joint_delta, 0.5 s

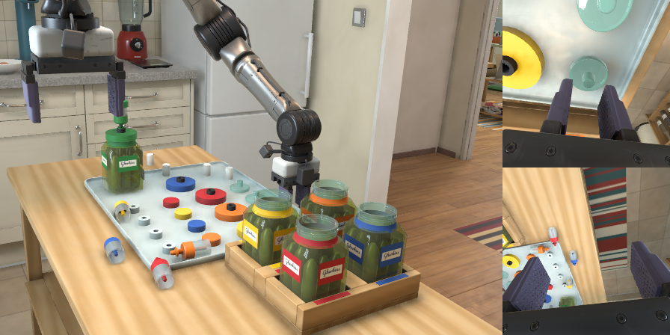R joints 56 11 -70 84 55 -97 65, 518 10 1164, 0 0 -100, 0 -100 0, 94. L joints -8 37 -6 70 41 -62 -8, 301 518 867, 1 0 -100, 0 100 0, 32. Torso joints 654. Base. Camera 1250 -140 1330, -82 47 -32, 49 87 4

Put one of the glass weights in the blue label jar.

L533479486423498537466500
